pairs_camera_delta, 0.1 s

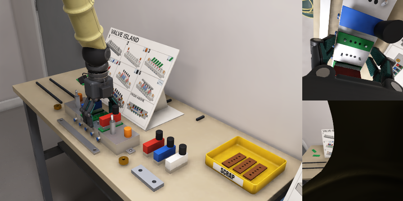R -170 58 1042, -1 89 45, 77 -28 57, 89. Camera 570, 0 -89 -45

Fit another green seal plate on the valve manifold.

position x=+1 y=-19 z=-10 rotation rx=-0.1 ry=+0.0 rz=+0.0
